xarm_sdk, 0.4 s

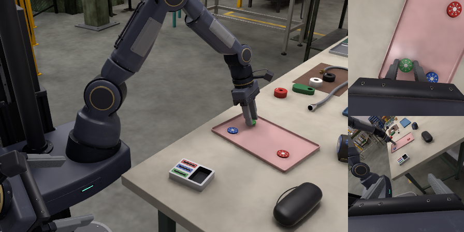R 462 -70 234, -17 86 -48, 91 -5 -41, 108. L 263 628 26, 30 11 -95, 33 -94 0, 35. Camera 926 -205 638, -69 52 -50, 61 80 0
right.set_servo_cartesian([462.4, -70.3, 233.6, -139.5, -51.3, 53.5])
right.set_gripper_position(833)
left.set_servo_cartesian([263.0, 628.4, 25.5, 179.9, -18.7, 19.6])
left.set_gripper_position(270)

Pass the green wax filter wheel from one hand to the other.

right.set_servo_cartesian([447.4, -23.3, 218.0, -129.5, -44.6, 45.4])
right.set_gripper_position(356)
left.set_servo_cartesian([268.8, 604.1, 63.1, 179.4, -19.6, 14.0])
left.set_gripper_position(219)
